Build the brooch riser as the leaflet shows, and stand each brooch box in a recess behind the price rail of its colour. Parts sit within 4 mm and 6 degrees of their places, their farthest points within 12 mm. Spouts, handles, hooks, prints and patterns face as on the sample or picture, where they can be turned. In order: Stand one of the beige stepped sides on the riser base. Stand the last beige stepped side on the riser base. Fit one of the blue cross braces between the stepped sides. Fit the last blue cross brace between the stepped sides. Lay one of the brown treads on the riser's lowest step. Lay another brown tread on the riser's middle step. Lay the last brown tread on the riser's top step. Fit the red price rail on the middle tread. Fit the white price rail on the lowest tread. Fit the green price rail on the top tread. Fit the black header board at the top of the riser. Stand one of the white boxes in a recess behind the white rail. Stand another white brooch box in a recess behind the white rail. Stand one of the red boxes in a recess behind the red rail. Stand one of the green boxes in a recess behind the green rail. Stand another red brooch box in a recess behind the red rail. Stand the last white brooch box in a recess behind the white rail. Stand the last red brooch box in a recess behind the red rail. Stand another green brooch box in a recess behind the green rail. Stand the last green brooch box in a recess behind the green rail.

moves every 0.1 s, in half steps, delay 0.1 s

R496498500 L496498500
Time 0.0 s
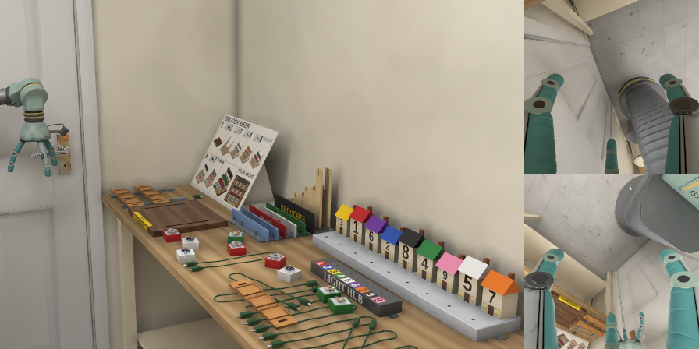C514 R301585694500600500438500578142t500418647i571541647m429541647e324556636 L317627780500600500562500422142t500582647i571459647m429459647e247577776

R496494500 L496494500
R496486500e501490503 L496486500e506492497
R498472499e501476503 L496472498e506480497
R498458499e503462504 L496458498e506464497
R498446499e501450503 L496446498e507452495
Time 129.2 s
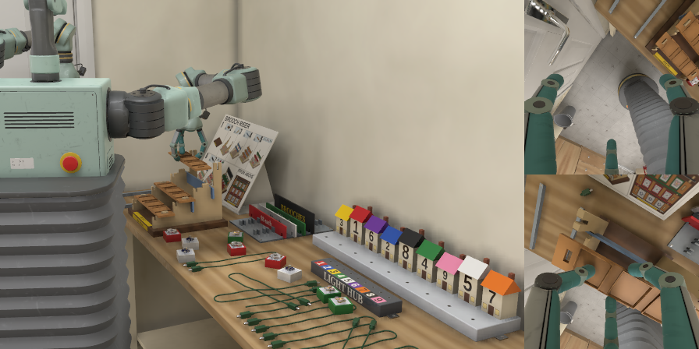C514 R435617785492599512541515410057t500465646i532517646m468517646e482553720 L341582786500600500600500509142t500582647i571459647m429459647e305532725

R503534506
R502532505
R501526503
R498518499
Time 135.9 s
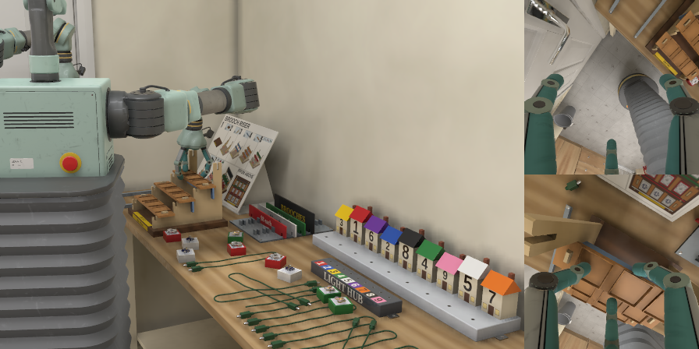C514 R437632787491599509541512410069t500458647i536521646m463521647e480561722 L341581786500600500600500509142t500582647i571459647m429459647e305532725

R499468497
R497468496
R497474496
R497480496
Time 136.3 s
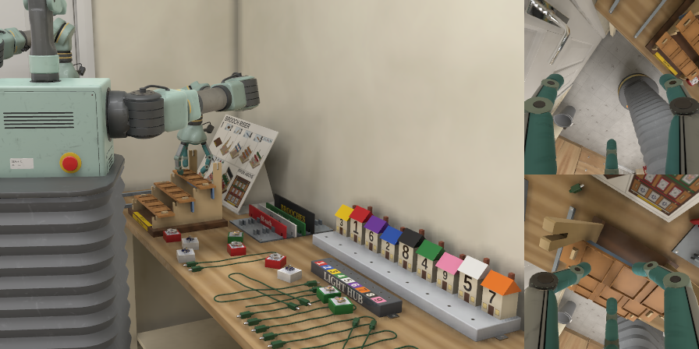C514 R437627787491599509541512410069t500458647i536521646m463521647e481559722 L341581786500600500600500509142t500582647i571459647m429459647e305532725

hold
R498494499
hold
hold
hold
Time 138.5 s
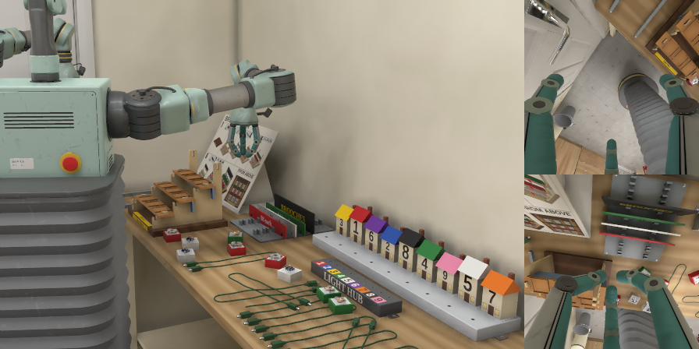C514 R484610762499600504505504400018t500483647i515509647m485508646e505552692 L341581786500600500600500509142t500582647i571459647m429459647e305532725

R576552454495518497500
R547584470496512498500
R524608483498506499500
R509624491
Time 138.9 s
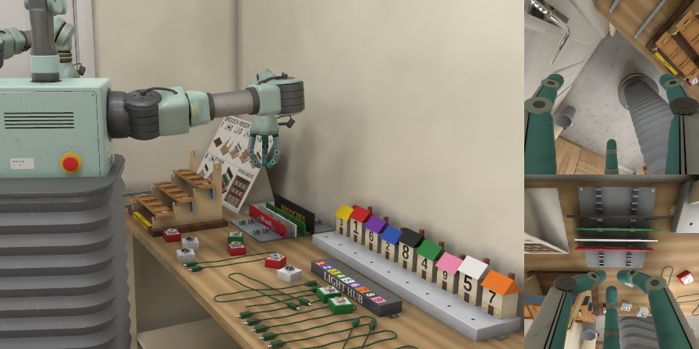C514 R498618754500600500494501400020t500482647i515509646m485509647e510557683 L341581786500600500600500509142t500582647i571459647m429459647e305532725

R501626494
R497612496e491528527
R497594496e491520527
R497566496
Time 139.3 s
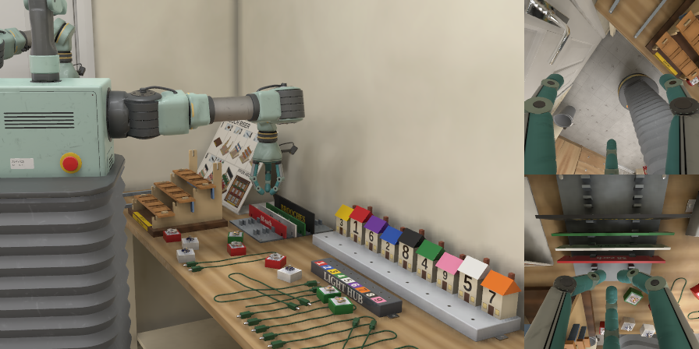C514 R500639753500600500493500400020t500482647i515509646m485509647e509563685 L341582786500600500600500509142t500582647i571459647m429459647e305532725

R497544496
R496522498
R496510498
R498502499
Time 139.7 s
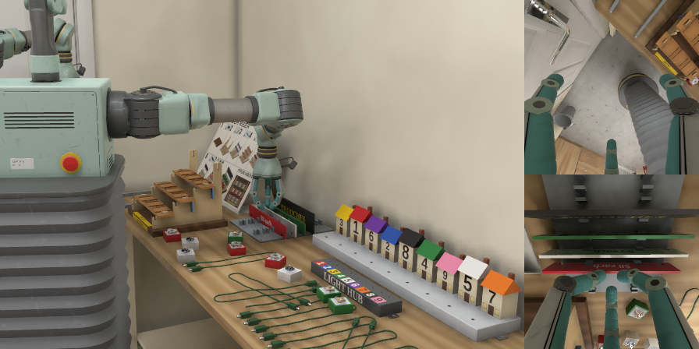C514 R499649753500600500493500400020t500482647i515509646m485509647e508564687 L341581786500600500600500509142t500582647i571459647m429459647e305532725

hold
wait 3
R499500497
R501504498
R504512497
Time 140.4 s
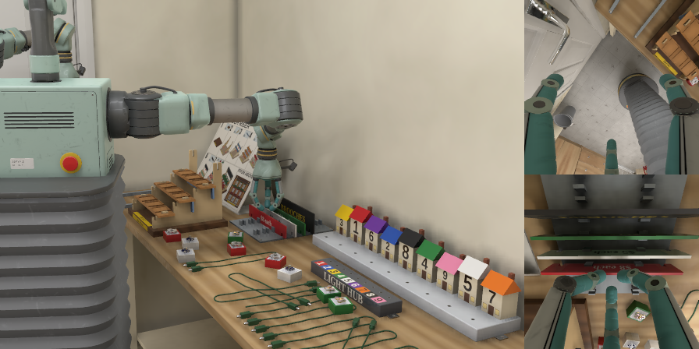C514 R499650753500600500493500400020t500482647i515509646m485509647e508565687 L341581786500600500600500509142t500582647i571459647m429459647e305532725

R504520497
R504524497499502502500
R501524498
R499518497
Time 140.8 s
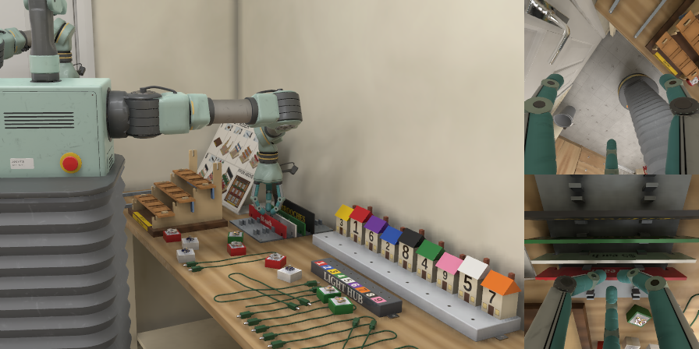C514 R500653753500600500493500400020t500482647i515509646m485509647e508566688 L341581786500600500600500509142t500582647i571459647m429459647e305532725

R498512499
hold
hold
hold
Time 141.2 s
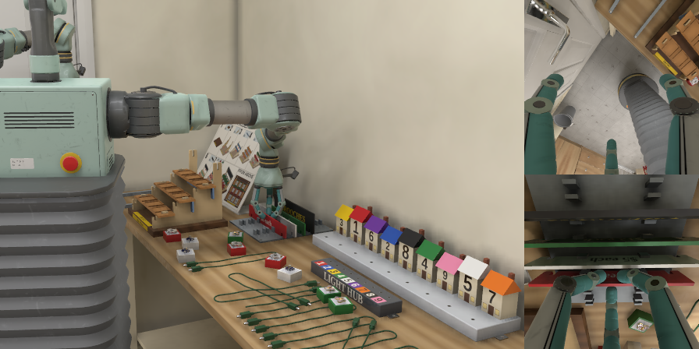C514 R501656753499600499492499400020t500482647i515509646m485509647e507567689 L341581786500600500600500509142t500582647i571459647m429459647e305532725

hold
Rt500505500i496498500m504497500
hold
Rt500505500i496498500m505497500
Rt500505500i496497500m505497500
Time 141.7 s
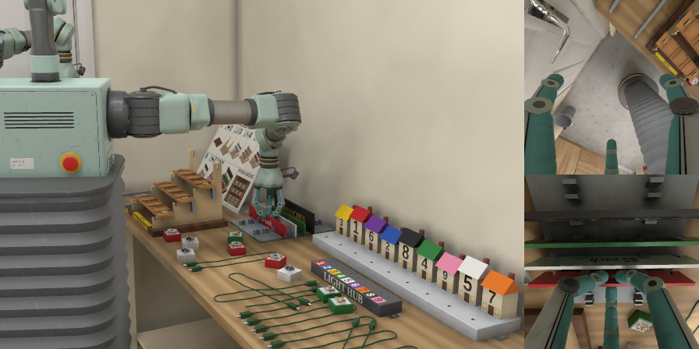C514 R501656753499600500492500400013t500486647i512508646m487507647e507567689 L341581786500600500600500509142t500582647i571459647m429459647e305532725

Rt500505500i496497500m505498500
Rt500501500i496497500m501500499
Ri495498500
Ri495498500
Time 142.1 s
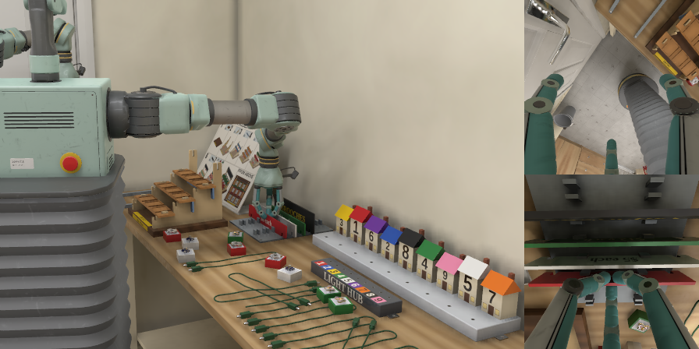C514 R500656754499600500492500400007t500489647i509505647m489507648e507567689 L341581786500600500600500509142t500582647i571459647m429459647e305532725

Rt500502499i498500499m503498499
Rt500512494i486493490m516491491
Rt500522487i474486478m529484479
Rt500527481i467483469m535480468
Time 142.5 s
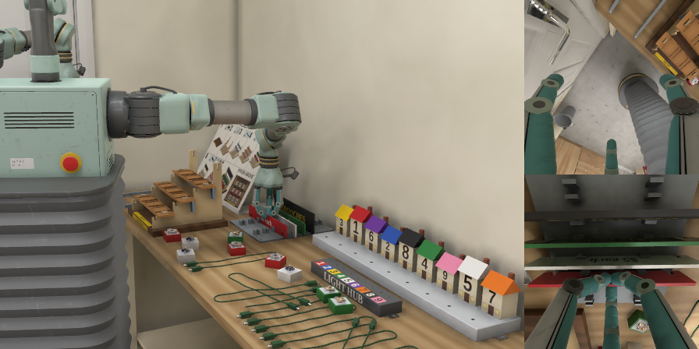C514 R501656753499600500492499400002t500492646i506502646m489506647e507567689 L341581786500600500600500509142t500582647i571459647m429459647e305532725

R497492496
R499486497i469483471m534480469
R499470497
R499450497
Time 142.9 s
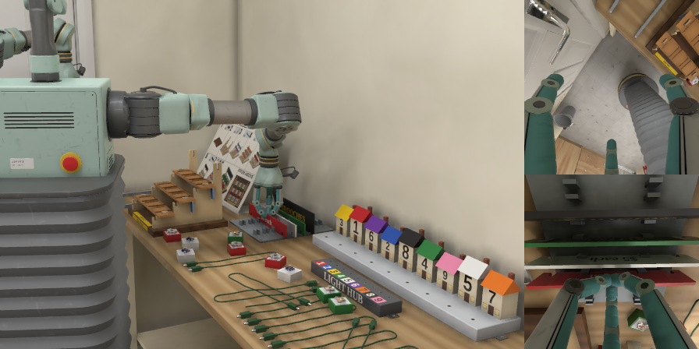C514 R500655753499600500492500400000t500493645i505502645m490506646e507567689 L341581786500600500600500509142t500582647i571459647m429459647e305532725

R498422499
R496396498
R496376498
R497362496
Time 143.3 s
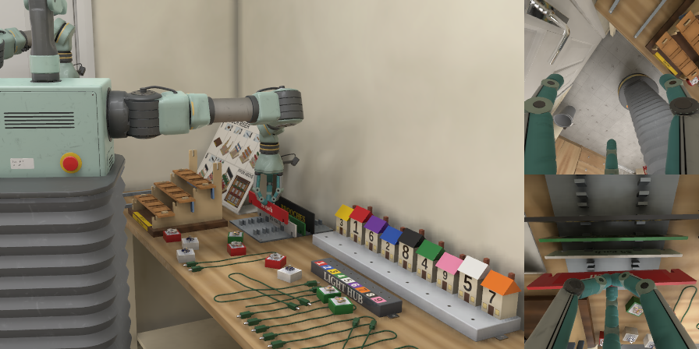C514 R501643754499600500492500400000t500493645i505502645m490506646e509564686 L341581786500600500600500509142t500582647i571459647m429459647e305532725

R497354496
R497350496
R491356500
R479370501498500499500
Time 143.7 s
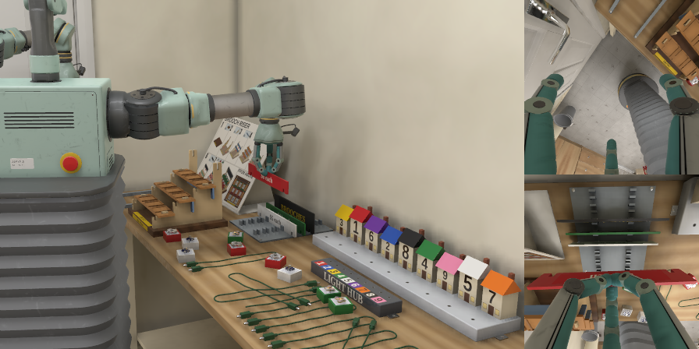C514 R500619753499600500492500400000t500493645i505502645m490506646e510558683 L341581786500600500600500509142t500582647i571459647m429459647e305532725

R456396506e483456527
R428428512
R398460519
R375484523497500501500
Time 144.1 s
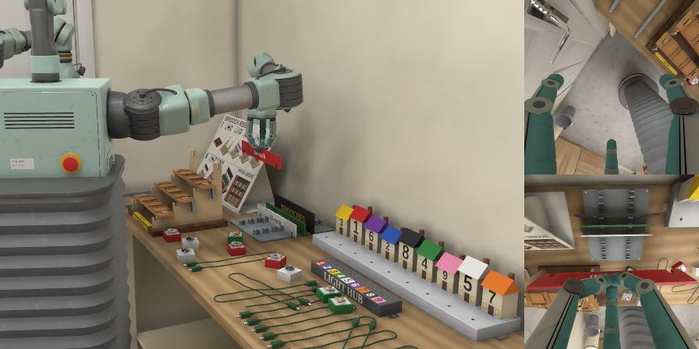C514 R493603755500600500492500400000t500493645i505502645m490506646e508552685 L341582786500600500600500509142t500582647i571459647m429459647e305532725

R362500527
R357508527
R356510526499500502500
R356510526499500502500
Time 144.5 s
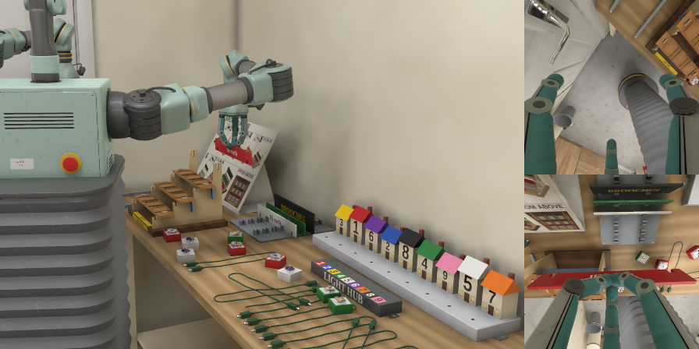C514 R471603760500600498492498400000t500493645i505502645m490506646e503549695 L341582786500600500600500509142t500582647i571459647m429459647e305532725

R356508526
R355508528499502502500
R355508528
R355510528498502504500m533480470
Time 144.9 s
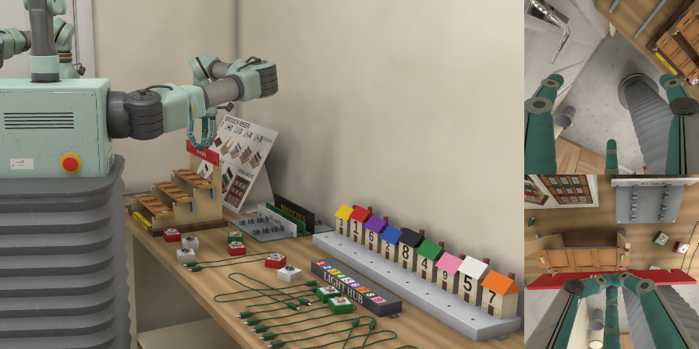C514 R447605765499600498492498400000t500493645i505502645m490506646e493548709 L341581786500600500600500509142t500582647i571459647m429459647e305532725

R365518525
R381534521
R410556516499500502500e437528553
R441580510
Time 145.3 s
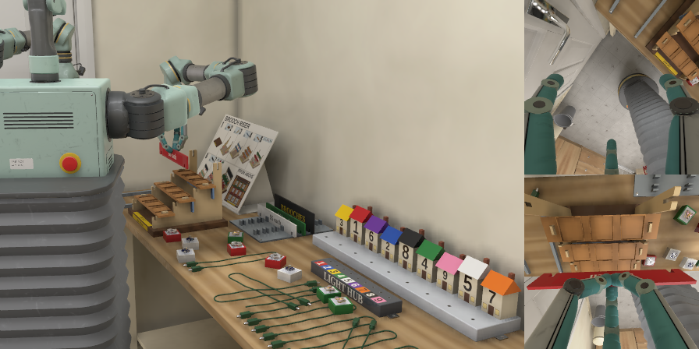C514 R425610769498600496491496400000t500493645i505502645m490506646e480549721 L340582786500600500600500509142t500582647i571459647m429459647e305532725

R467588503
R485586499
R495568497
R499546497
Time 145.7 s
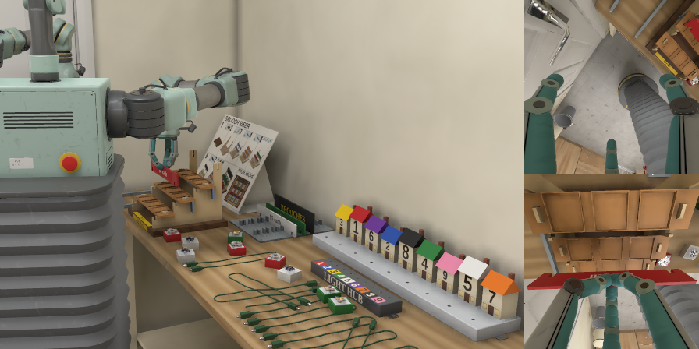C514 R420624771498600496491496401000t500493645i505502645m490506646e474556726 L341581786500600500600500509142t500582647i571459647m429459647e305532725

R499528497
R499514497
R497506496
hold
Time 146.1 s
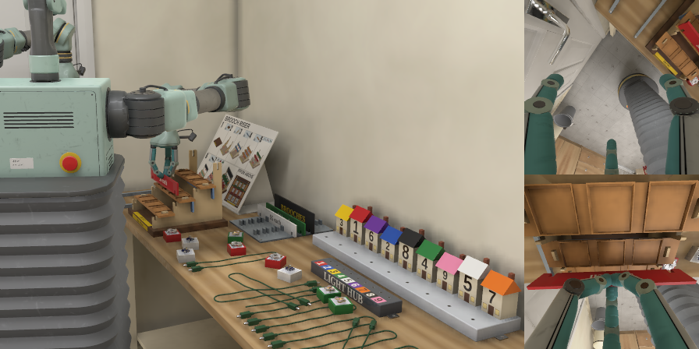C514 R420630771497600496491496400000t500493645i505502645m490506646e474560727 L341581786500600500600500509142t500582647i571459647m429459647e305532725

hold
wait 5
R499500497501500498500
R499502497
R498508495
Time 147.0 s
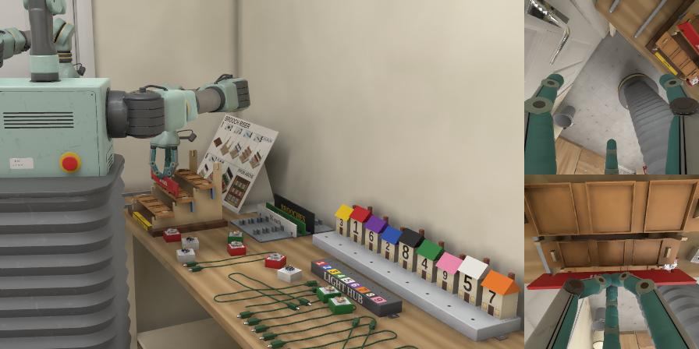C514 R420630770498600496491496400000t500493645i505502645m490506646e474561727 L341581786500600500600500509142t500582647i571459647m429459647e305532725

R498512495503500499500
R498514495
R499514497
R499510497
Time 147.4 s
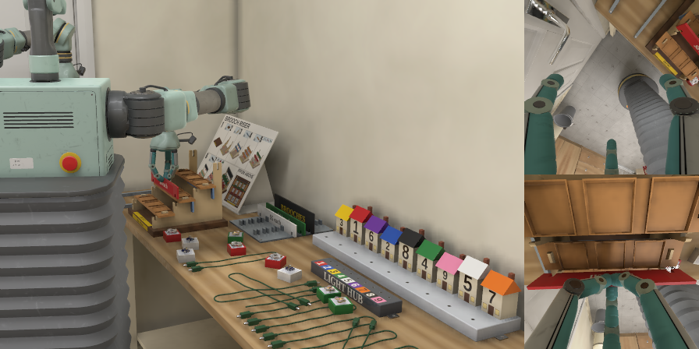C514 R420632770498600497491497400000t500493645i505502645m490506646e474562726 L341581786500600500600500509142t500582647i571459647m429459647e305532725

R499506497
R497502496
hold
hold
